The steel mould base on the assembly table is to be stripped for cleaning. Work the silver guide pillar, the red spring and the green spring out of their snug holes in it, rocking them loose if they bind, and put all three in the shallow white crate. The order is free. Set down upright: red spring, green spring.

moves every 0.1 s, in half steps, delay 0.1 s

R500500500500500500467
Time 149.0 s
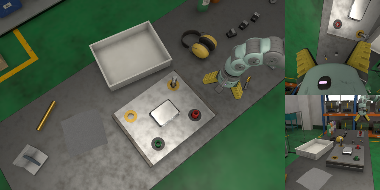C568 R568724349491599486413499549087e613670346

R492502494500500506500
R479504487501498514500
R467510476499494524500
R460514462496494532500
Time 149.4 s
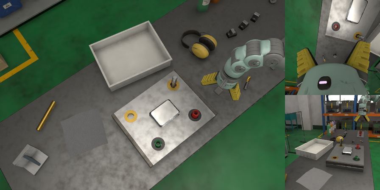C568 R564725346482597486412491547081e614670346

R463518450490494537500
R471518444484494537500
R487524443478496533500
R501528444471500528500
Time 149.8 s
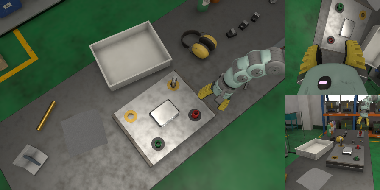C568 R558728337463590478414476545056e617672344

R514530455465506522500
R522532469463510516500
R530536490462514508500
R527536509464518504500
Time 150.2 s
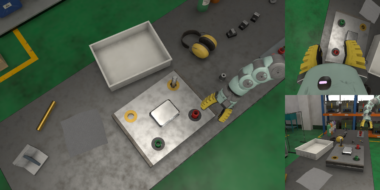C568 R561734329451577460419476554056e625677347

R522532531468524500500
R519532545470528498500
R507524562474530497500
R500522572476532499500
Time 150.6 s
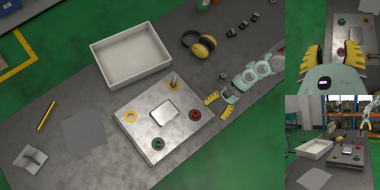C568 R564741335443567453430490570056e631685359

R494514572480530499500
R489510563486524501500
R490504541492516500500
R497502518
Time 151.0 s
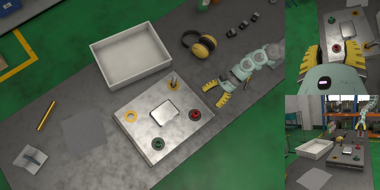C568 R563743349435561455443499582056e633689372

hold
hold
hold
R500504500
R500516500e500516498
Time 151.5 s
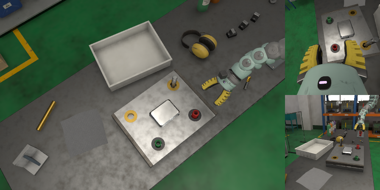C568 R563743350434561456444500583056e633689373

R500530500e502532498
R498544500e502546498
R500554500e498550502
R500558500e496550502
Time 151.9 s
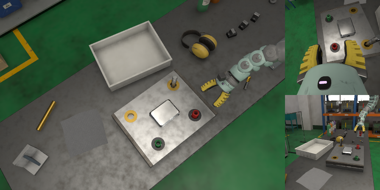C568 R563749350434561456444500583056e633695373

R500554500e498548502
R498548500e498548500
R500544500e502546500
R500546500e502546500
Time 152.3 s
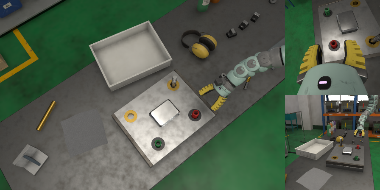C568 R563760350434561456444500583056e632705373

R500546500e502546500
R500546500e500546500
R500538500e504542500
R500528500e506534498
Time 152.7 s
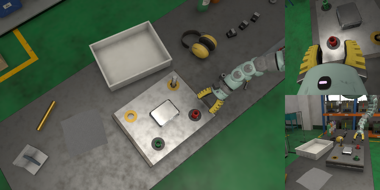C568 R563769350434561456444500583056e632714373

hold
hold
R500500500500502500500
hold
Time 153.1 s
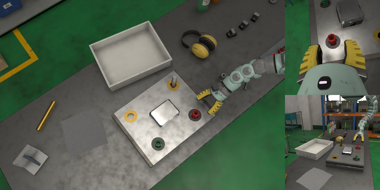C568 R563773350434561456444500583056e633719373

hold
hold
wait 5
R498504498
R485514491
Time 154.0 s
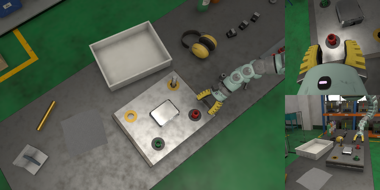C568 R563773350434561457445500584056e633719372

R471528480500500500493
R460534472
R462538470500498500487
R469532478
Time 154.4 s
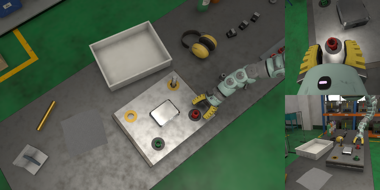C568 R557778345434561456445500584053e627721370

R477522485
R490512493
hold
hold
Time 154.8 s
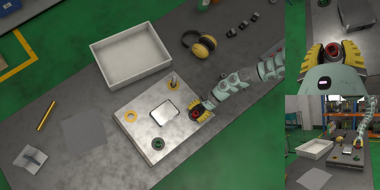C568 R552782343434560456445500583044e619723368

R504502500500500498460
R502502500500500498460
R500500500500500500460
R500500500
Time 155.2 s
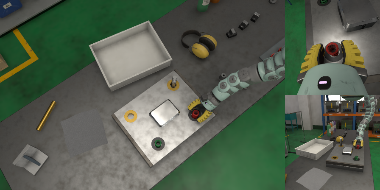C568 R553782343434561456445500583044e619723368

R500500500500500500460
R500500500500500500465
hold
hold
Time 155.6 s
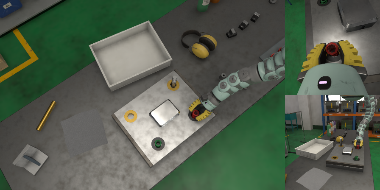C568 R553782343434561456445500583027e619723368

hold
hold
hold
R506500502496500504500
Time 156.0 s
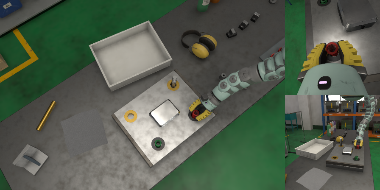C568 R553782343434561456445500583026e619723368

R510498503494500508500
R506498502498500500500
R496496498506500492500
R490494493509498485500
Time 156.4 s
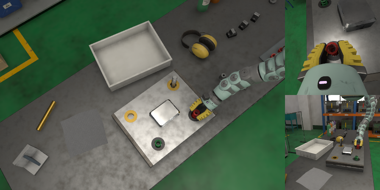C568 R553782343434560456445500583025e620723369

R485492489509500485500
R483490487507500486500
R490490493502502494500
R498492500494502506500
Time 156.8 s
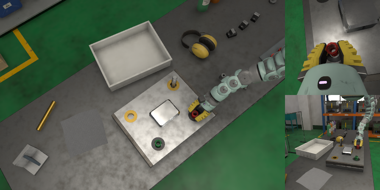C568 R552782342440569460444500583025e618722367

R506492504491500515500e516506527
R510494507489500517500e519506521
R517496511489502517500e520504507
R515496509491502513500e518502501
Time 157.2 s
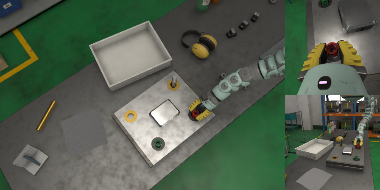C568 R553780343434560455444500583025e620723370

R504496504500500500500e505498510
R492496496507500490500e491496517
R485494491509498485500e484494509
R483492489509500487500e485494489
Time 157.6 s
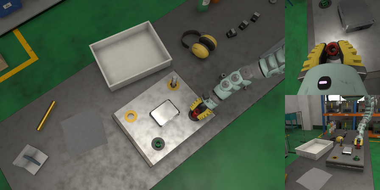C568 R554780343434561456444500583025e621723372

R485490487507500486500e488492469
R487492491505502490500
R496492498498502500500
R504492502493500512500
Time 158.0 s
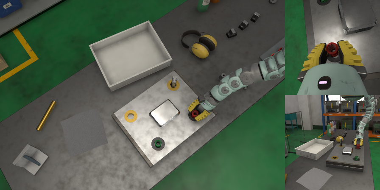C568 R552779342440569460445500583025e619722368

R506494508489500517500e511506549
R509498512491502513500e510504539
R511498513493502510500
R515500513493502510500
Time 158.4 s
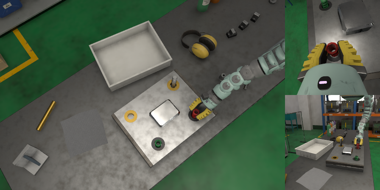C568 R553778342434560455444501583025e620723375

R511500509496502506500
R500500504502500498500
R494498498508498492500e487496519
R488494493508500492500
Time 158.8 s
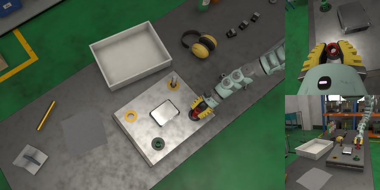C568 R554778343433559454444500583025e622722377

R487490487506500492500
R485490487505500488500e494494458
R487494489507502484500e491492450
R492496494505502488500
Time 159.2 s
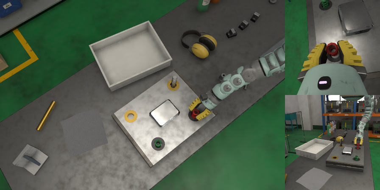C568 R552777342438566458444500583025e621722373

R502498504498500502500
R511498511493500514500
R513498517493500514500
R505492510496502508500
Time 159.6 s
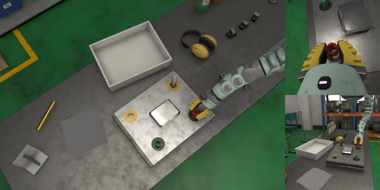C568 R553776342436563457444500583025e621722373

R498492504
R500494498
R500498500
hold
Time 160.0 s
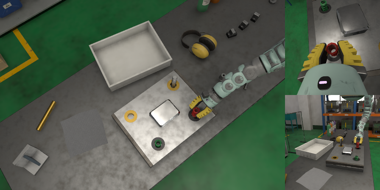C568 R553775343434561457445500583025e622721377

hold
R492476500498500500500
R478452503498502500500
R451438517498506500500
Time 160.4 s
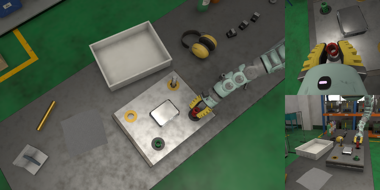C568 R552772343434561456445500584025e622721376

R426436530498510502500
R410440541500510502500
R406444543500512500500
R406450545500512500500e422492508
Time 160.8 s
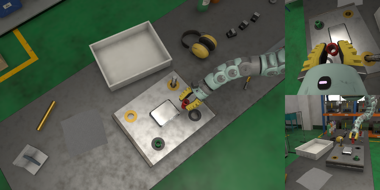C568 R538760350431561461450500587025e616719370

R407450549500512500500
R411450553500512500500
R411450555500512500500
R413450559500510500500
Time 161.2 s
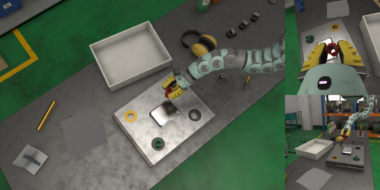C568 R519750360428561467458500591025e601717372

R415452561500510500500
R417450565500512500500
R419450565500512500500
R422452570500512500500
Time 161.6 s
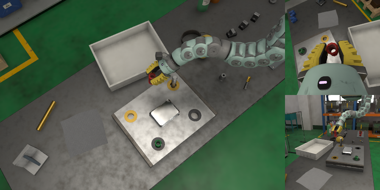C568 R502740372426561472465500594025e584712378

R424454572500510500500
R426452576500510500500
R428454576500512500500
R430452580502512500500
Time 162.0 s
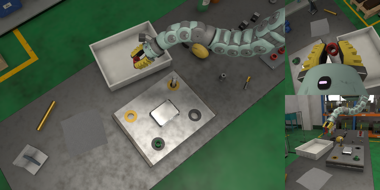C568 R486730387424561478472501596025e568704387

R432454580502512500500
R438456580500510500500
R442460573500510500500
R451464563500508500500
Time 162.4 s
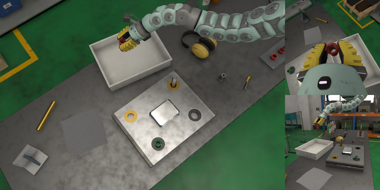C568 R473721402423561483479501598025e554692397

R461472548502506500500
R480486529502504500500
hold
hold
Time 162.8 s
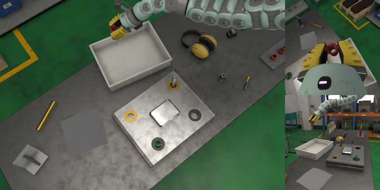C568 R466716411422561487483500599025e546680404

hold
hold
R500502500
R500506500e498506500
R500514500e498514500
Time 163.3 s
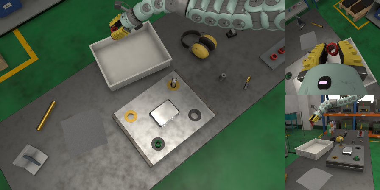C568 R466716411422561487483500599025e546680404

R500524500e500526500
R500532500e500534500
R500540502e498538500
R498548500e498538502
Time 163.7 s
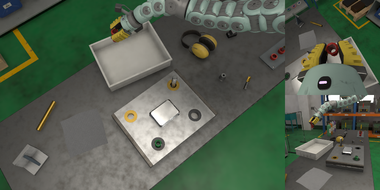C568 R466721411422561487483500599025e546684404

R498550500e498542502
R500548500e500546500
R500544500e500544500
R500542500e500542500
